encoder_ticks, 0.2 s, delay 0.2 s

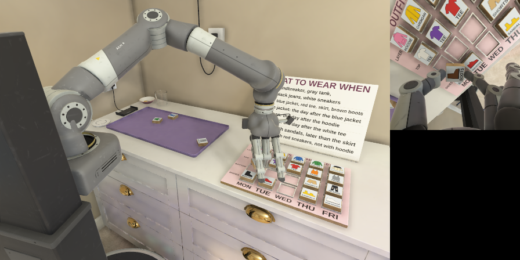R joints 18 61 -67 97 37 78 36, 313 -512 78, -4 -1 -100, -94 -33 4, 41, tips 0 -33 176, 30 116 164, 0 31 178, -30 116 164. Torso joints 732. Base. Camera -382 -500 533, 85 26 -45, 27 -96 -4
2256,2741,1281,3155,2473,2931,2454,41,0,-33,176,30,116,164,0,31,178,-30,116,164,732,0,0,2048

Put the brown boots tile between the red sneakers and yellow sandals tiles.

2389,2834,1250,3026,2499,3028,2689,26,0,-31,175,30,115,164,0,28,177,-30,120,161,732,0,0,2048
